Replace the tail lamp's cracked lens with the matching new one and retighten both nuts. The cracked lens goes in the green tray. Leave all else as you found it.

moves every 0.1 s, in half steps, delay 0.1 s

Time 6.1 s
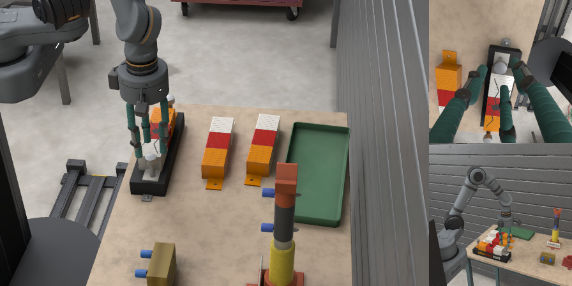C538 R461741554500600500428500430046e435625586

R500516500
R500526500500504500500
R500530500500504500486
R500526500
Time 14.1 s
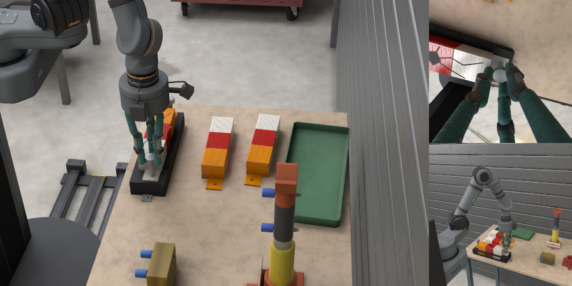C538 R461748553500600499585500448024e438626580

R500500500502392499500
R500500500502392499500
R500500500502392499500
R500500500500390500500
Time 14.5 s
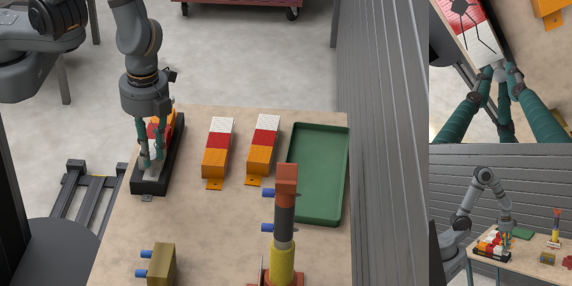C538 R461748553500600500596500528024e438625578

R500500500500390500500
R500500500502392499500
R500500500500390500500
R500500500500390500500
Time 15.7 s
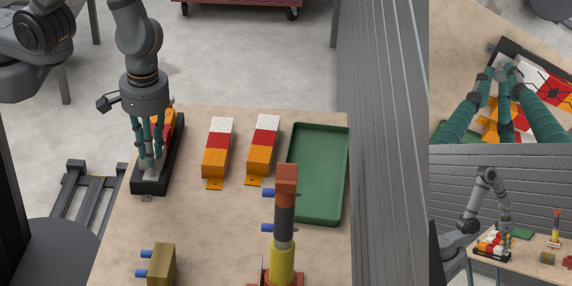C538 R461748554500600500403500525024e436624570

R500500500501408502500
R500500500500426500500
R500500500500458500500
R500500500500486500500
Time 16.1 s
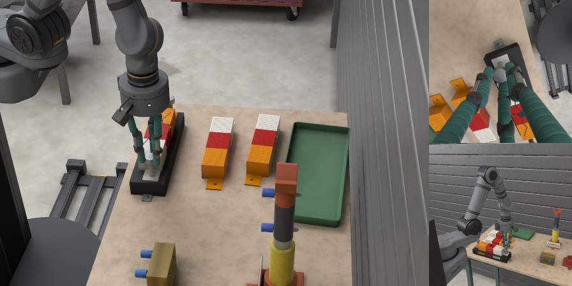C538 R461748554500600500404500473024e435624569

hold
hold
R500500500500520500510
R500500500500542500500
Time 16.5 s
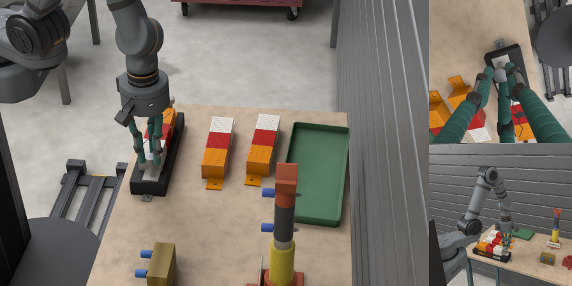C538 R461748554500600500404500472024e435624569

R500500500500572500500
R500500500500596500500
R500500500500606500500
R500500500500610500500
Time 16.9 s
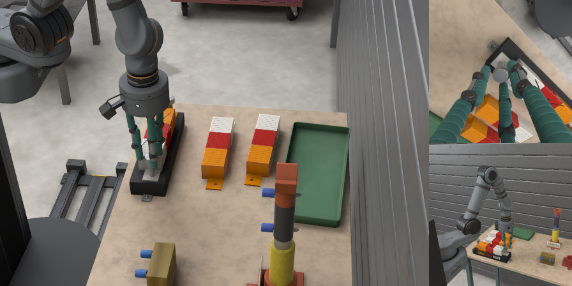C538 R461748554500600500405500531034e436624570

R500500500500610500500
R500500500501608502500
R500500500501608502500
R500500500498608501500
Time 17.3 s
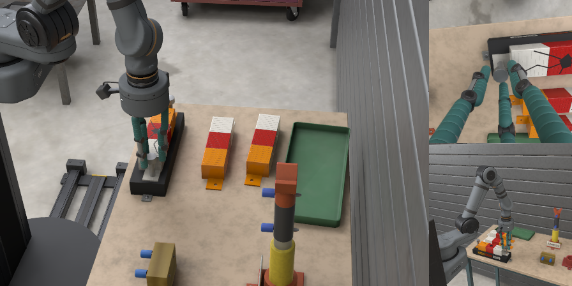C538 R461748553500600501469499595034e437624572

R500500500498610501500
R501500502500608500500
R500500500500608500500
R500500500498610501500
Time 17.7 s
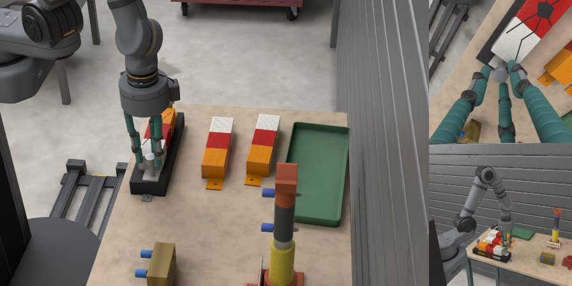C538 R461748554500600500540499592034e437624574

R500500500498610501500
R500500500500608500500
R500500500500608500500
R500500500500610500500
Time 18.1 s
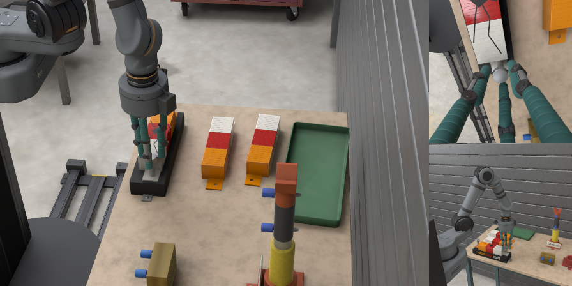C538 R461748553500600500598500522034e438625577

R500500500498608501500
R500500500499608503500
R500500500501610502500
R500500500500610500500
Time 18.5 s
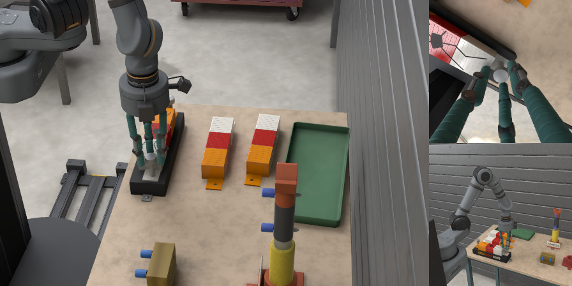C538 R461748554500600500587500451034e438626578

R500500500498608501500
R501500502498610501497
R501500502498610501500
R500500500498610501500
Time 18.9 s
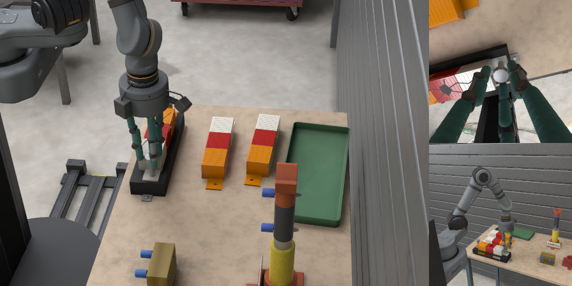C538 R461748554500600500523500403031e438627580

R499500498500608500500
R500500500500606500500
R500500500501590502500
R500500500499566503483
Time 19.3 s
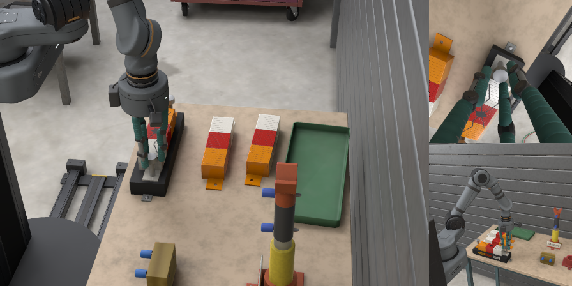C538 R461748554500600500445500416031e438628582

R500500500498522501500
R501500502500478500500
R500500500500434500500
R500500500502404499500
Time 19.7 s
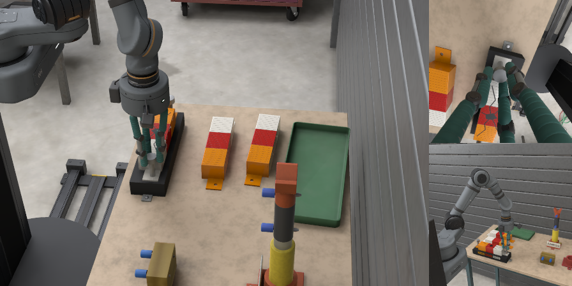C538 R461748554500600500441500419025e438628583

R500500500502392499500
R500500500499392498500
R500500500499392498500
R500500500502390499500
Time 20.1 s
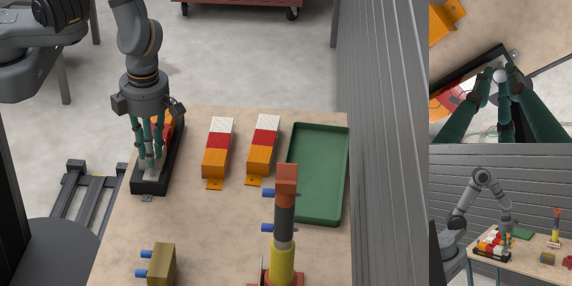C538 R461748553500600500518500402024e438627581

R500498500502390499500
R500498500502390499500
R500498500502390499500
R500498500502390499500
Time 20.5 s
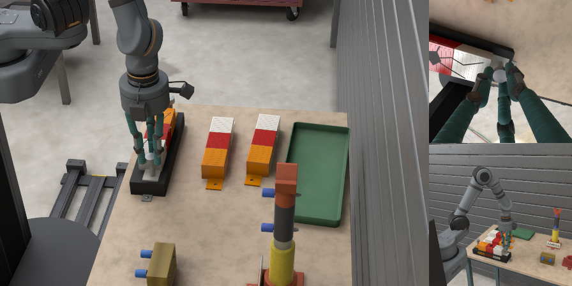C538 R461748553500600500585500448024e438626579

R500498500502392499500
R501498502502392499500
R500498500502390499500
R500498500502390499500
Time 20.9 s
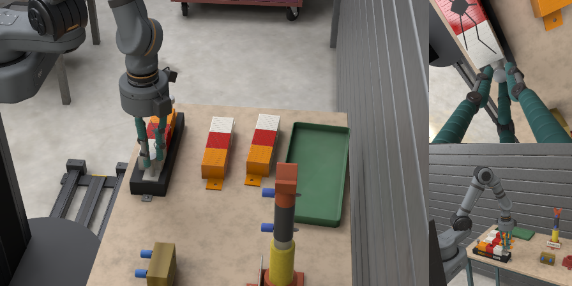C538 R461748553500600499596500528024e438625577

R500498500502392499500
R500498500502390499500
R500498500500392500500
R500498500500390500500
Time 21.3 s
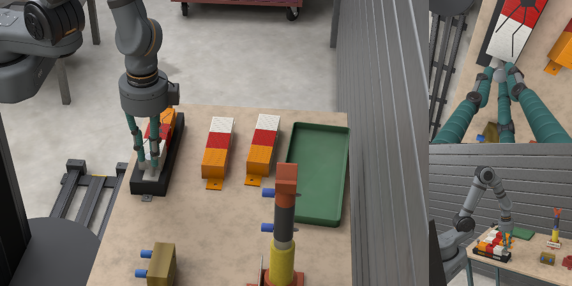C538 R461748553500600500544500590024e438624575

R500498500500390500500
R500498500500390500500
R500496500500390500500
R498496501500392500500
